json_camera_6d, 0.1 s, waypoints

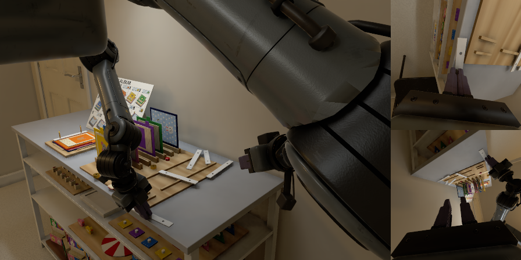R 124 71 708, -30 20 93, -94 13 -32, 24. L -147 243 921, 28 76 59, 61 -62 50, 5. Base. Camera 555, -1 -94 -34
{"right": {"position": [0.124, 0.071, 0.708], "rotation": [0.189, 0.971, -0.145, -0.936, 0.134, -0.324], "gripper": 0.024}, "left": {"position": [-0.147, 0.243, 0.921], "rotation": [-0.741, -0.219, 0.634, 0.609, -0.616, 0.499], "gripper": 0.005}, "base": [0.000, 0.000, 0.000]}

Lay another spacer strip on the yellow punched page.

{"right": {"position": [0.124, 0.070, 0.708], "rotation": [0.189, 0.971, -0.145, -0.936, 0.134, -0.324], "gripper": 0.024}, "left": {"position": [-0.145, 0.243, 0.924], "rotation": [-0.744, -0.225, 0.629, 0.608, -0.617, 0.499], "gripper": 0.002}, "base": [0.000, 0.000, 0.000]}
